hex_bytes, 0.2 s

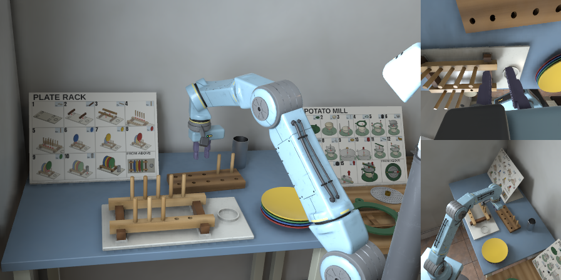R 2 626 1305, 0 100 0, 92 0 39, 24. Camera 1638, 3 40 92, 100 -6 0

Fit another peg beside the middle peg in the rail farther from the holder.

9919AF81D800800800AC5
